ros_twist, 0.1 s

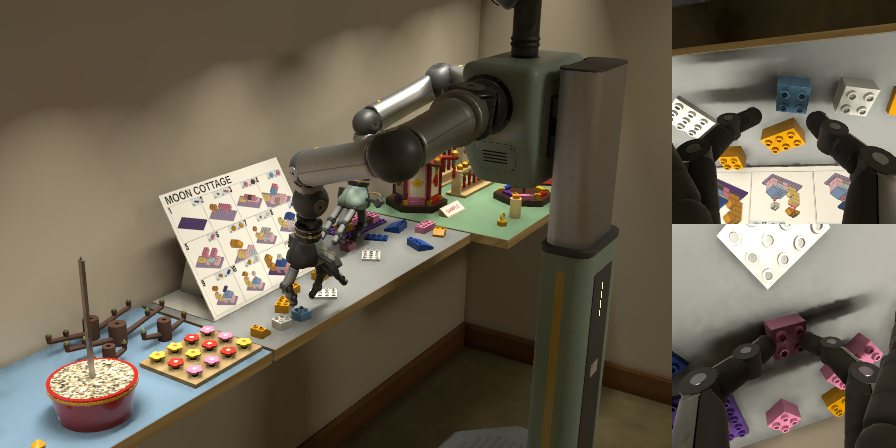R 500 42 811, 2 23 -97, 9 97 23, 18, tips 0 -16 142, 23 91 139, 0 20 147, -23 91 139. L 336 463 834, 15 -8 -99, 20 98 -5, 37, tips 0 28 145, 23 -102 130, 0 -27 147, -23 -102 129. Base. Camera -749 1889 1603, 54 -78 -32, -82 -57 0

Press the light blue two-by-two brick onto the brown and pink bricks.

right_twist: {linear: {x: 0.000, y: 0.000, z: 0.000}, angular: {x: 0.00, y: 0.00, z: 0.00}}
right_gripper: {position: 0.003}
right_thumb: {thumb_x: 0.000, thumb_y: -0.007, thumb_z: 0.009}
right_index: {index_x: 0.000, index_y: 0.000, index_z: 0.000}
right_middle: {middle_x: 0.000, middle_y: 0.000, middle_z: 0.000}
right_ring: {ring_x: 0.000, ring_y: -0.011, ring_z: 0.008}
left_twist: {linear: {x: 0.000, y: 0.000, z: 0.000}, angular: {x: 0.00, y: 0.00, z: 0.00}}
left_gripper: {position: 0.037}
left_thumb: {thumb_x: 0.000, thumb_y: 0.000, thumb_z: 0.000}
left_index: {index_x: 0.000, index_y: 0.000, index_z: 0.000}
left_middle: {middle_x: 0.000, middle_y: 0.000, middle_z: 0.000}
left_ring: {ring_x: 0.000, ring_y: 0.000, ring_z: 0.000}
cmd_vel: {linear: {x: 0.000, y: 0.000}, angular: {z: 0.00}}
